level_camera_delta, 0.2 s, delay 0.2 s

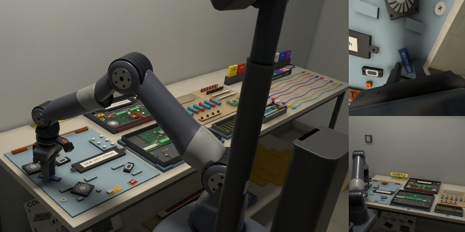R -331 791 1090, 0 100 0, -18 -1 -98, 34. Base. Camera 809, 5 44 90, 99 -10 0

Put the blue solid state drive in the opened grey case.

R500501500500500500479 B500500500
